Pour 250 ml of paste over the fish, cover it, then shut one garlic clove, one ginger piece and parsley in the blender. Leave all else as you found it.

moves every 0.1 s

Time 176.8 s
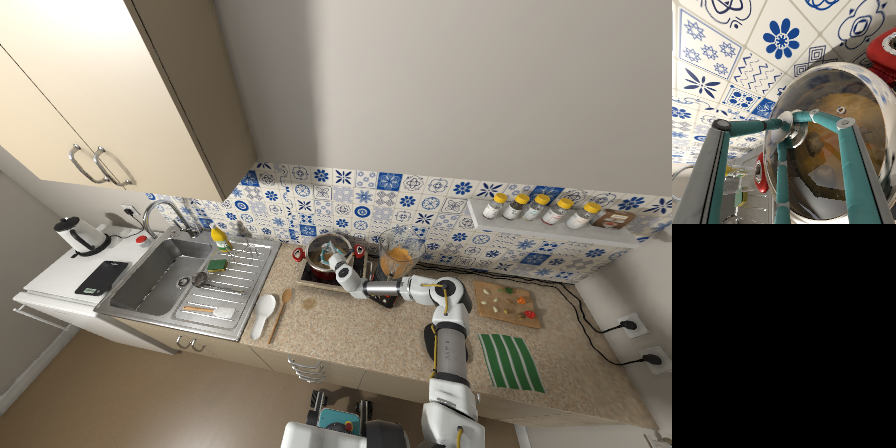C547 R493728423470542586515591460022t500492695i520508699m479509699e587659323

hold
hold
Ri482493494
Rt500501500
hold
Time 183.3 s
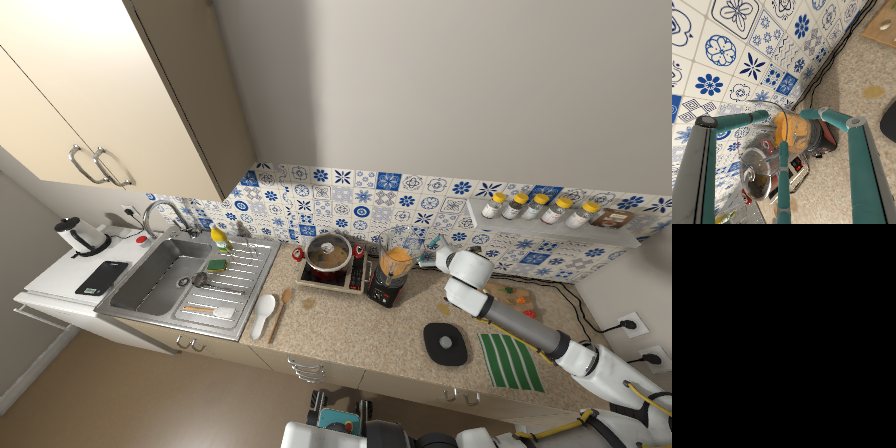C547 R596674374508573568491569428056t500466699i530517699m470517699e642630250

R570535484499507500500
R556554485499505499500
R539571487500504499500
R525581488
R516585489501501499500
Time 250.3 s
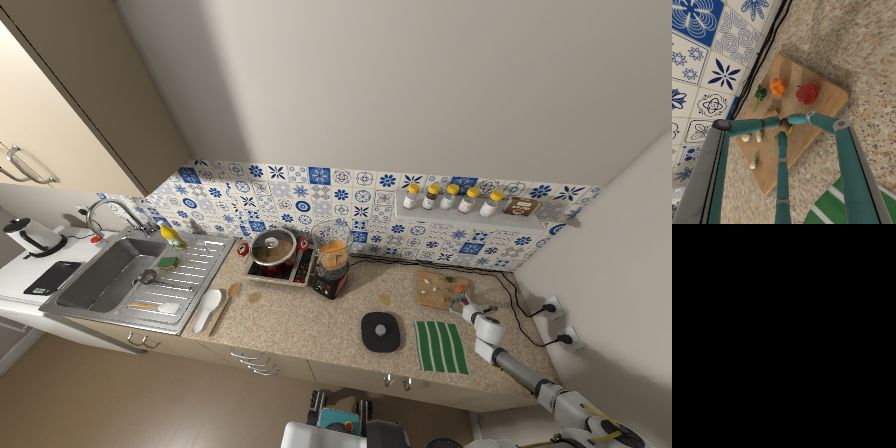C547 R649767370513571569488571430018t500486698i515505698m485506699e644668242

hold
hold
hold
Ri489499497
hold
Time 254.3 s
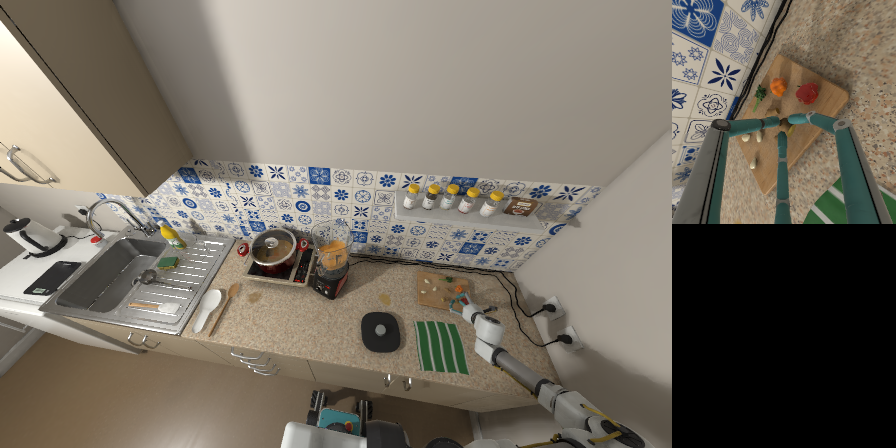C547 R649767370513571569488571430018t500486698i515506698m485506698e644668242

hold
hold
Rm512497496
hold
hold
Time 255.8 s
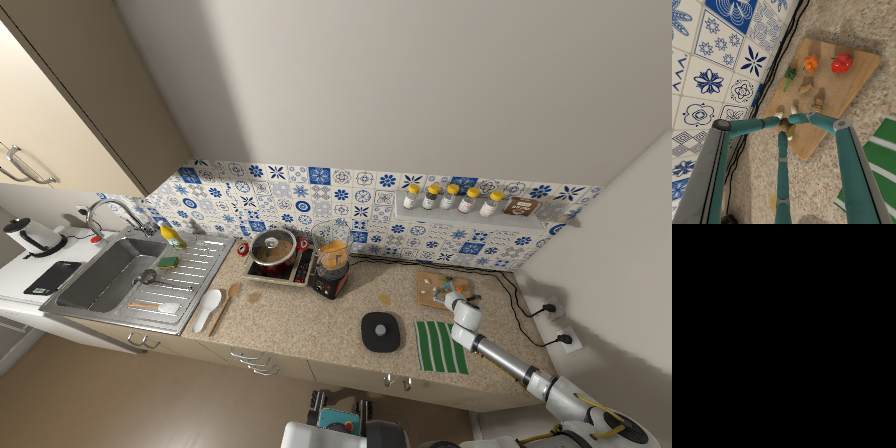C547 R627749375517572567482569430018t500486698i515506698m485506698e643664247

R427443513497507500500e492483544
R427442513497507500500e489479550
R428443513498507500500e483476555
R428442513498507500500e480474557
R428442513498507501500e475470558
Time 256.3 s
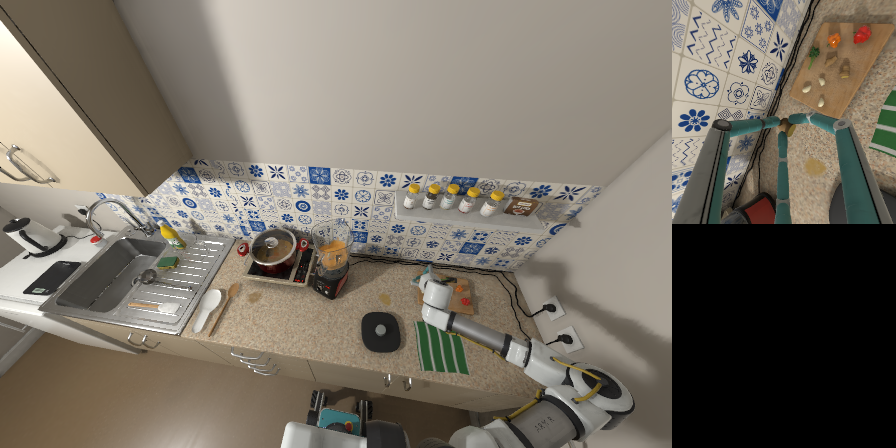C547 R596724381523574563474567430018t500486698i515506698m485506698e638655268

R428443513498507501500e467466560
R428443513497507501500
R428443513497507500500
R427442513498507500500
R427443512498506500500
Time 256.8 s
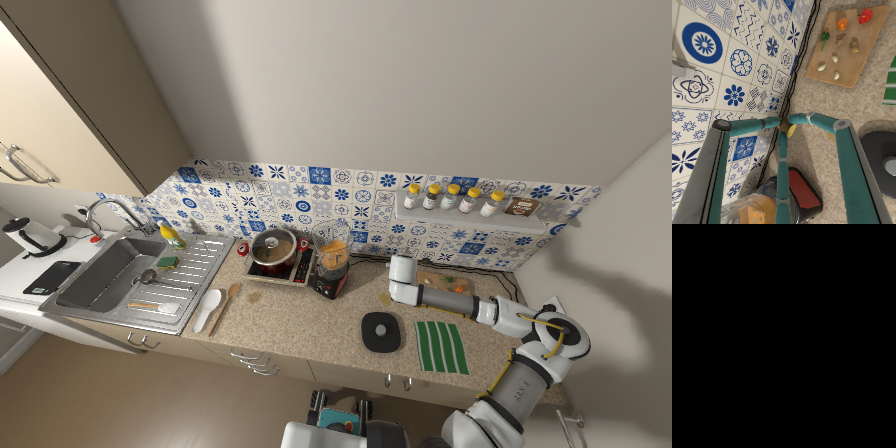C547 R568702387528577558466564431018t500486698i515506698m485506698e622641293

R427444513498506501500e441454543
R427445515498505501500e437454538
R426450518497504501500m511496496e433460535
R425458522497502501500e432472533
R425467527497499501500e433482530
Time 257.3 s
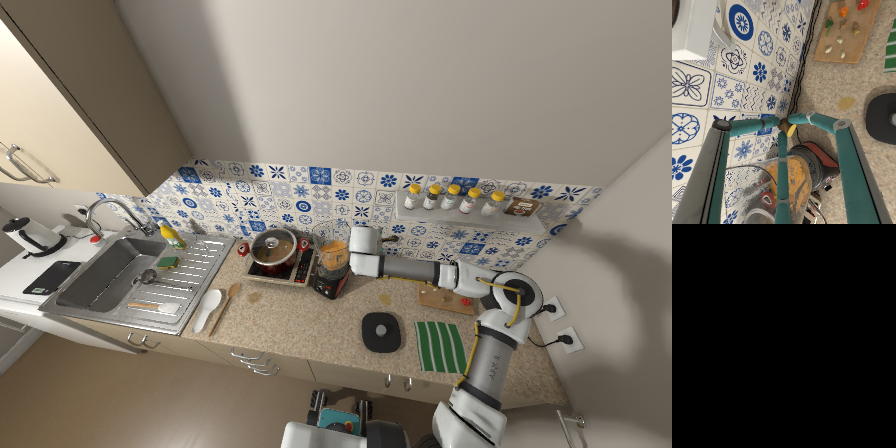C547 R539681393531579553461561431018t500486698i515506698m485506698e596624310

R427475531497496502500e435490527
R428482534497493502500m512497496e436496524
R430490535497492502500e437503522
R434501535497491502500e440512521
R441513532497492502500e446522520
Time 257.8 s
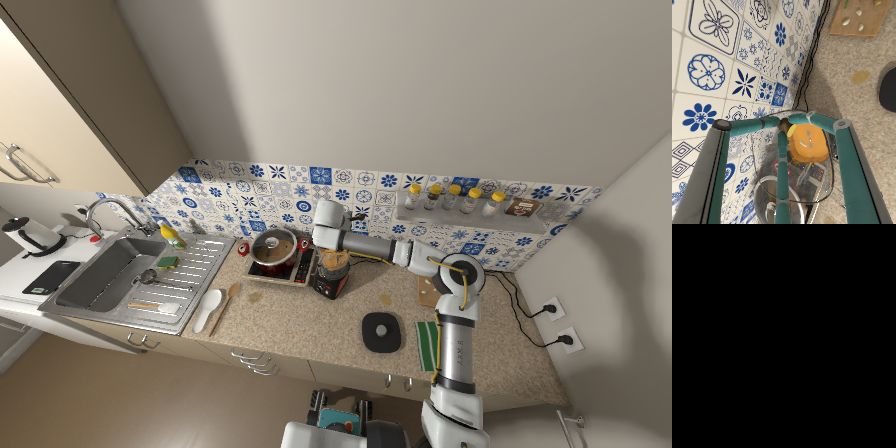C547 R511675407525583551465556425018t500486698i515506698m485506698e570622320

R456529524498494502500
R472542515500496501500
R487552506
R495554501
R498547499
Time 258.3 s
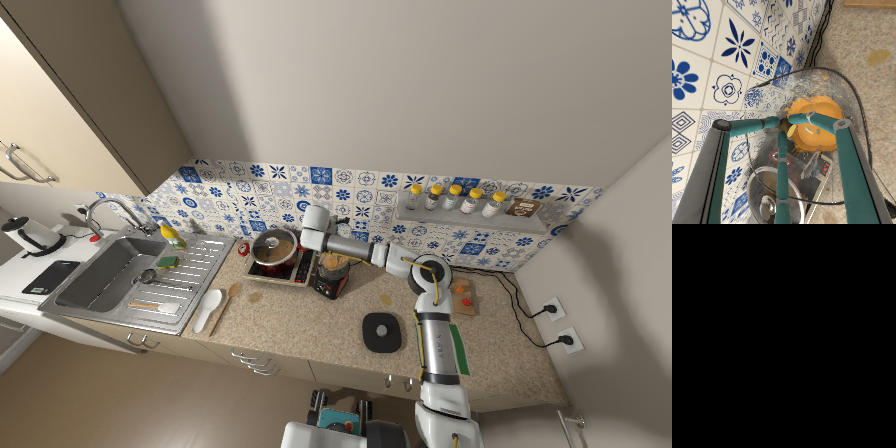C547 R503694417521584551469555422018t500486698i515506698m485506698e565636329

R499536498
R499520498
R499510498
hold
hold
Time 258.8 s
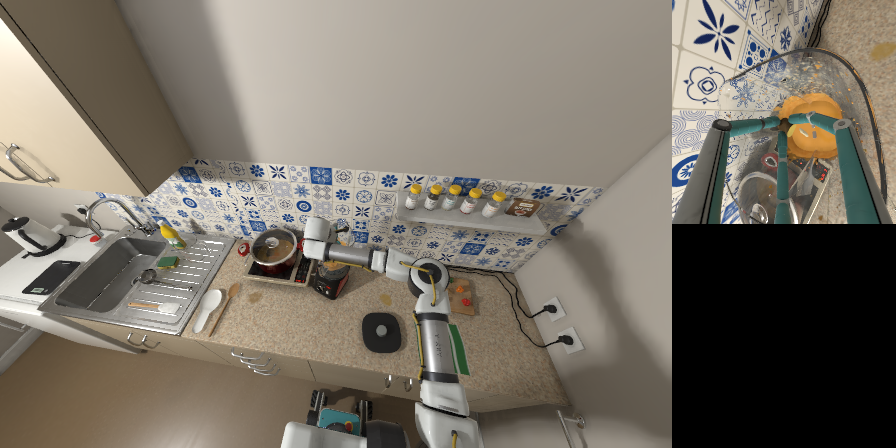C547 R503704417520584551469555422018t500486698i515506698m485506698e565641331

R498499499
hold
Rm512498496
hold
R498499498
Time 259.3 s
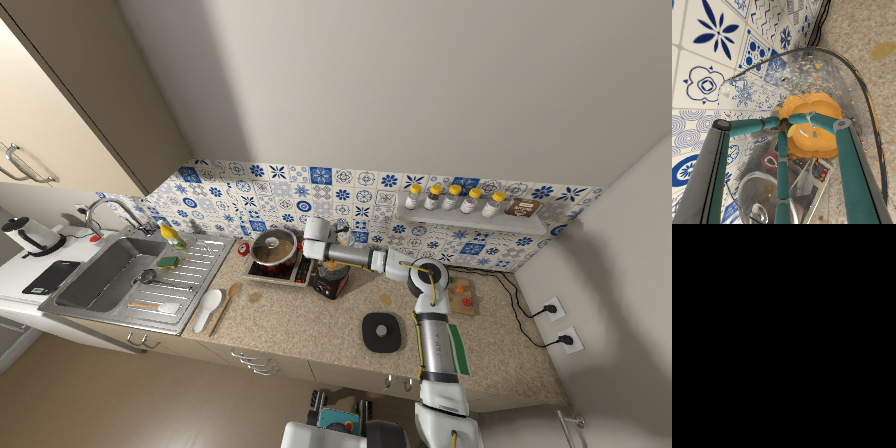C547 R502704417520584551469555422018t500486698i515506699m485506698e565641331

hold
hold
hold
hold
hold
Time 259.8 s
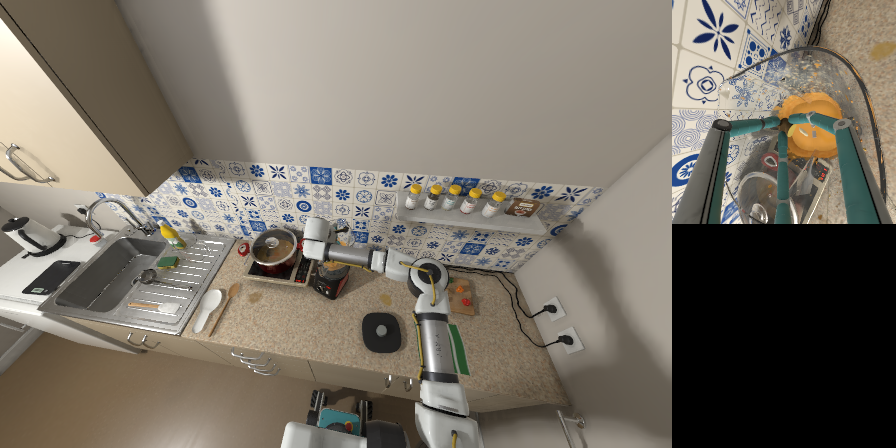C547 R502704417520584551469555422018t500486698i515506699m485506698e565641331

Rm511497497
hold
hold
Rm512497496
hold
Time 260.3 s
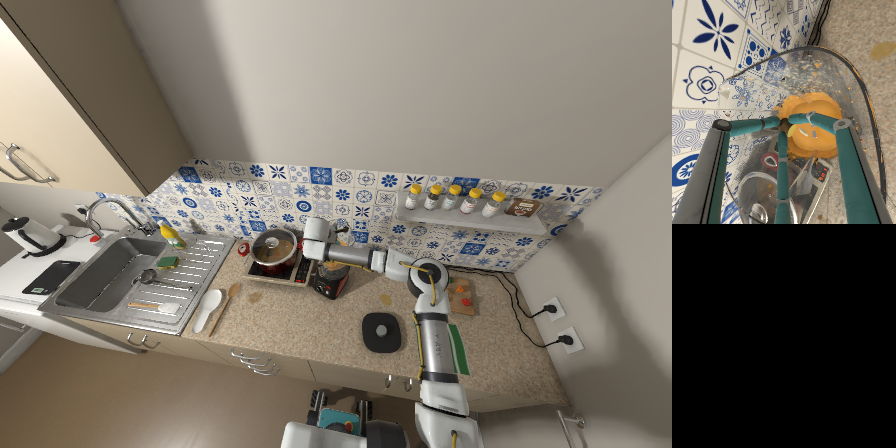C547 R502704417520584551469555422018t500486698i515506698m485506698e565641331

hold
hold
hold
hold
hold
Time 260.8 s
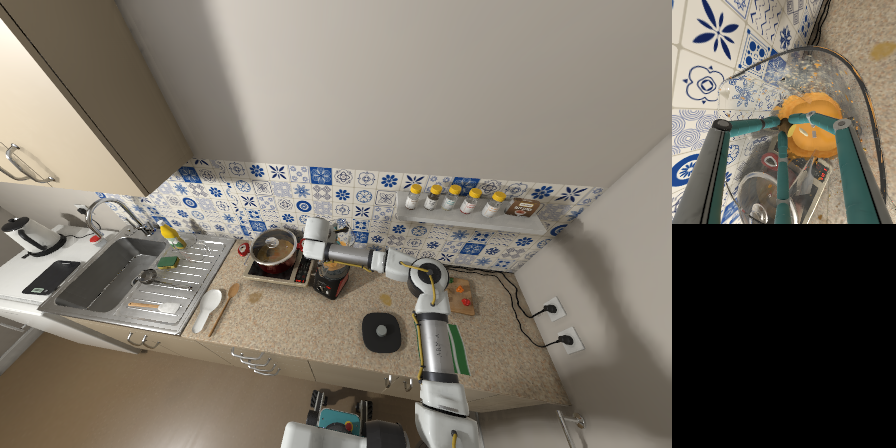C547 R502704417520584551469555422018t500486698i515506699m485506698e565641331

hold
hold
hold
hold
hold
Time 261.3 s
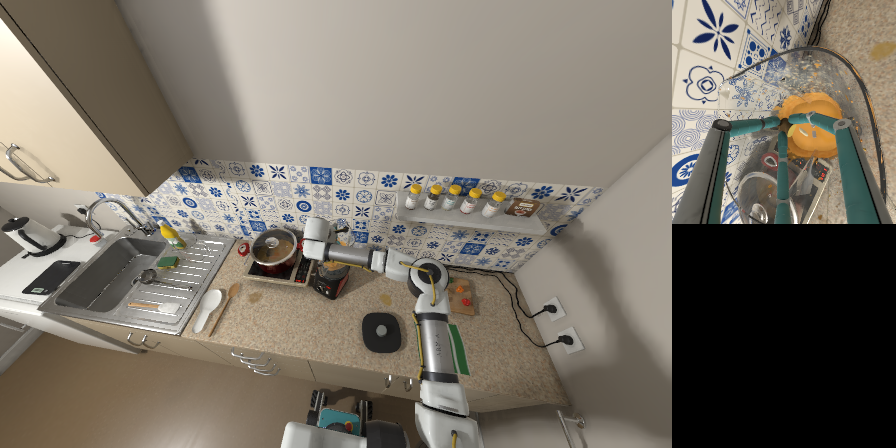C547 R502704417520584551469555422018t500486698i515506699m485506698e565641331

Rm511496496
hold
hold
hold
hold
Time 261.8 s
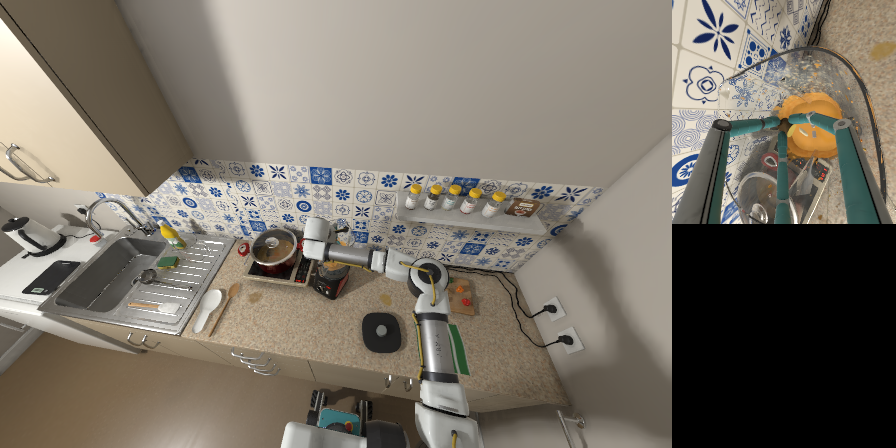C547 R502704417520584551469555422018t500486698i515506698m485506698e565641331

Rm511497497
hold
hold
Rm512497496
hold
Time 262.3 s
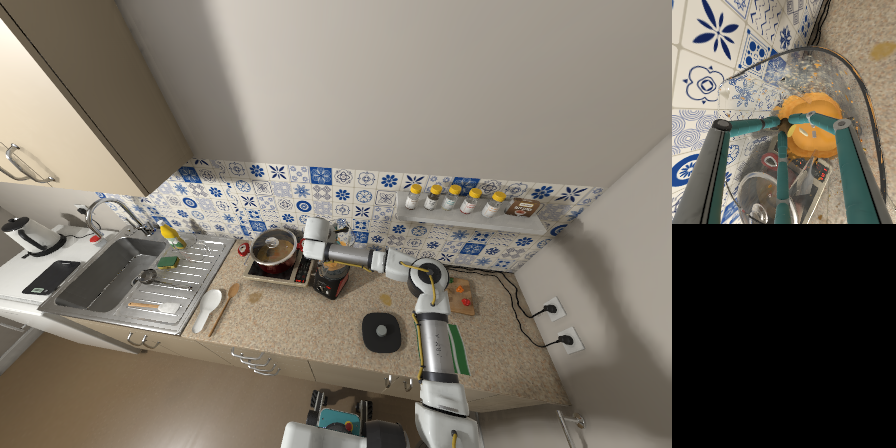C547 R502704417520584551469555422018t500486698i515506698m485506698e565641331

hold
hold
hold
hold
hold
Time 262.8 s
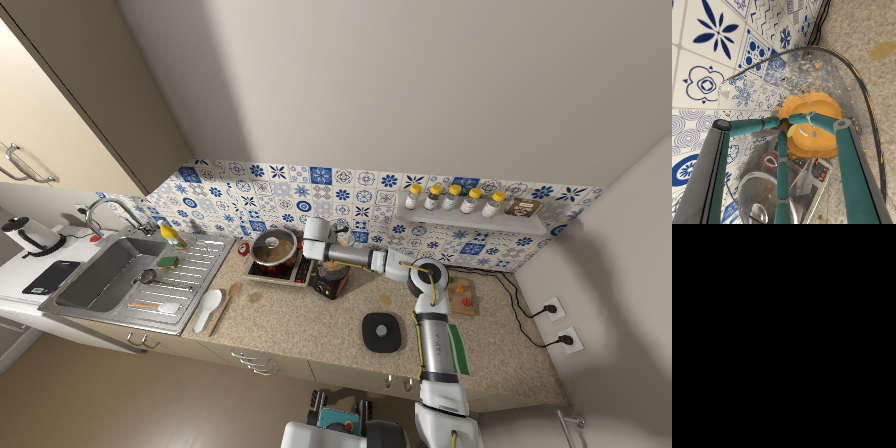C547 R502704417520584551469555422018t500486698i515506698m485506698e565641331

hold
hold
hold
hold
hold
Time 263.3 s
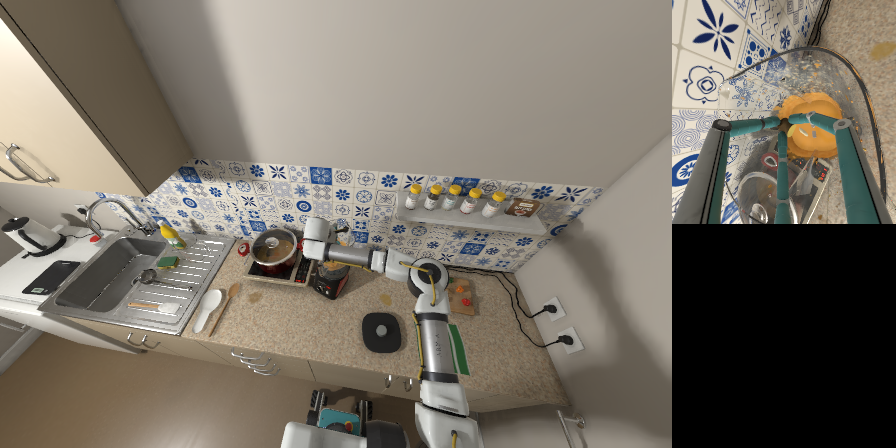C547 R502704417520584551469555422018t500486698i515506698m485506698e565641331

hold
Rt500501500i493499498m507498498
Rt500501500i499500500m501500500
Rt500499500i501500500m499500500
Rt500498500i501501500m499501500
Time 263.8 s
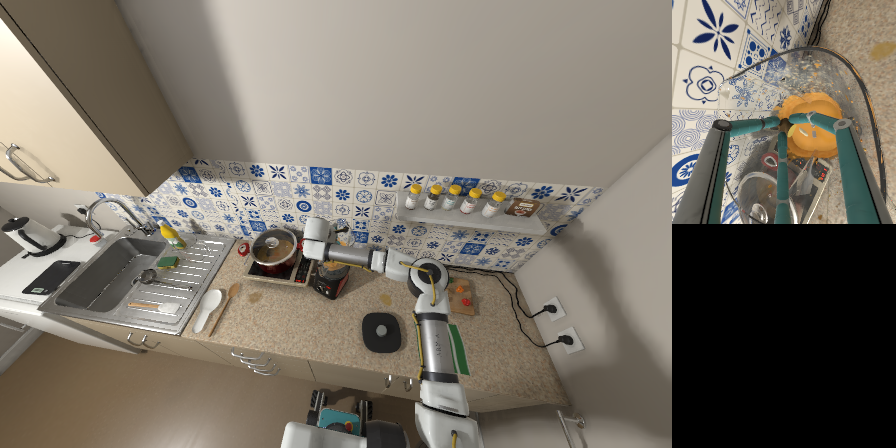C547 R502704417520584551469555422020t500486699i516506699m484506699e565641331

Rt500497500i502501500m499501500
Rt500497500i502502500m498501500
Rt500491500i506505500m494504500
Rt500488501i508507501m491507501
Rt500490501
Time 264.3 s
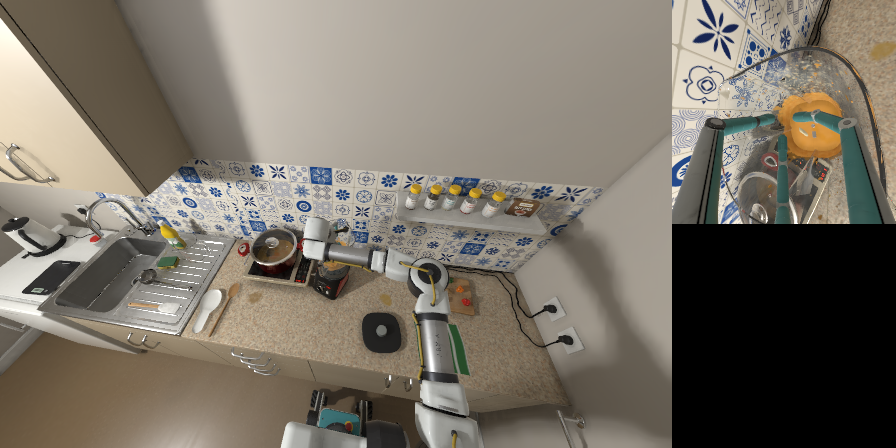C547 R502704417520584551469555422037t500475699i522511699m478511699e565641331

Rt500494501
Ri502502500m499502500
Rt500499500
hold
Rm499501500
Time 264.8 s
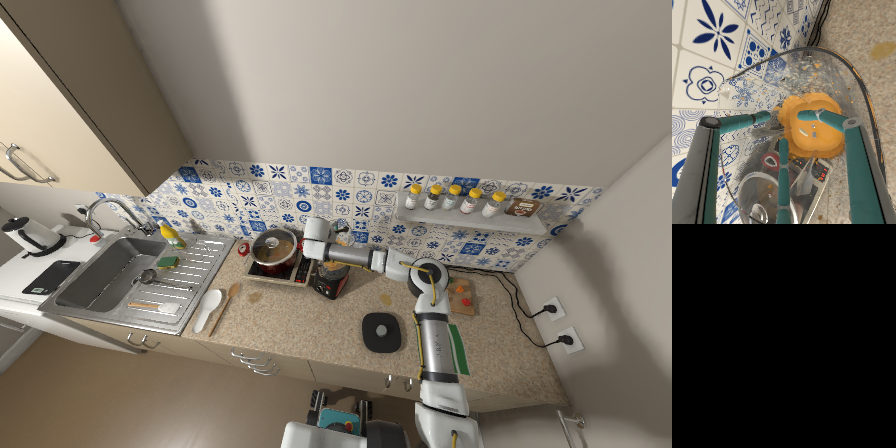C547 R502704417520584551469555422047t500470700i527515700m474515699e565641331

R499495498
R498485498m499501500
R498470498500500500500e498484496
R498454499e495476494
R502443497e497471492
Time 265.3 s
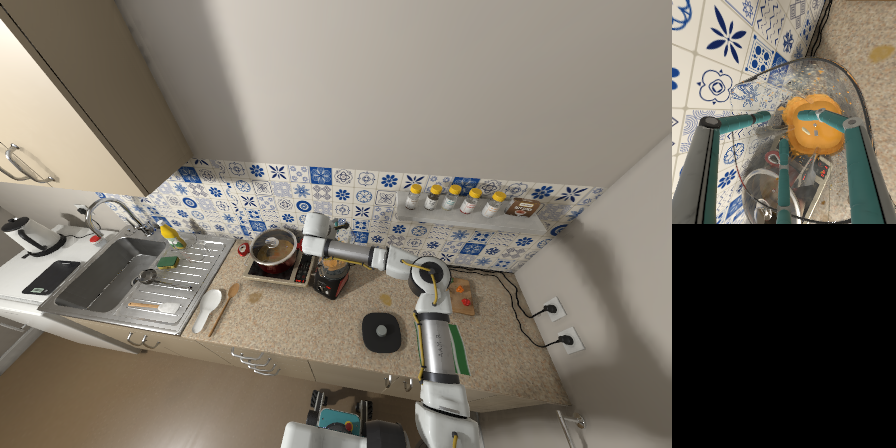C547 R502698417520584551469555422048t500470700i527515700m473515699e565637330

R509440492500501500500e505470490
R522447484501503499500
R542463474502506498500
R559481465504508498500
R571496460504510498500
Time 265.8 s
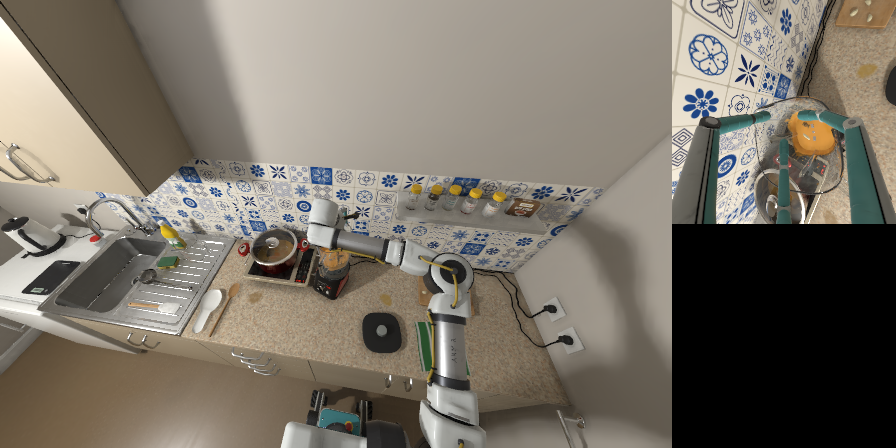C547 R514678410524582552466557425048t500470700i527515700m473515699e575627325

R576507461504511498500e569500476
R578518466502511498500e565506475
R577527474501511499500
R575536484500511500500
R573544492499511500500
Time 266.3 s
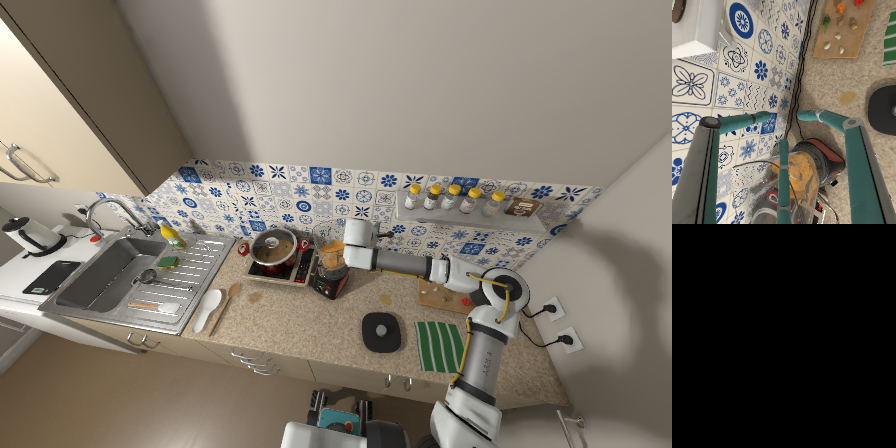C547 R543683395533580551456561434048t500470700i527515700m473515699e598627311

R571549500498511501500
R569552504498511501500e539530481
R568554506498511501500e535530481
R568554506498510501500e532530481
R568554506498510501500e529530481
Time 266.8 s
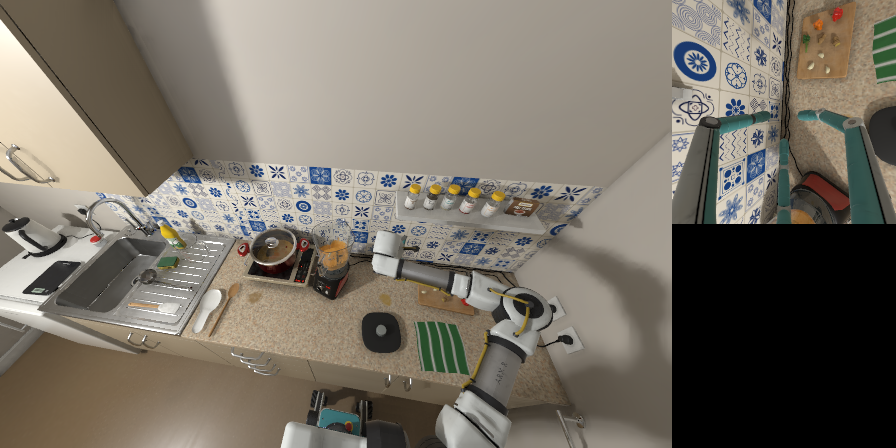C547 R572704395538582543445558440048t500470700i527515700m473515699e613639304

R569554506499510502500
R569554506499510502500
R569553506499510502500
R569553506499510501500
R569553506499510501500e513526488
